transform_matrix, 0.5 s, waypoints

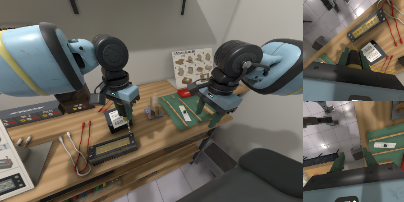R 354 -302 191, 0 0 -100, 100 -1 0, 55. L 464 -34 203, 0 -1 -100, 75 66 -1, 29. Base. Head -21 39. Camera 194 -31 471, 72 -28 -63, -36 -93 0
right matrix: 0.006 1.000 -0.003 0.354 1.000 -0.006 0.004 -0.302 0.004 -0.003 -1.000 0.191; gripper: 0.055
left matrix: -0.660 0.751 -0.002 0.464 0.751 0.660 -0.010 -0.034 -0.007 -0.008 -1.000 0.203; gripper: 0.029
base: 0.000 0.000 0.000
head: -0.368 0.684

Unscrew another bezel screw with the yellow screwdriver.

right matrix: 0.006 1.000 -0.003 0.354 1.000 -0.006 0.004 -0.303 0.004 -0.003 -1.000 0.191
left matrix: 0.449 0.894 -0.004 0.467 0.894 -0.449 -0.004 -0.034 -0.006 -0.002 -1.000 0.202; gripper: 0.000
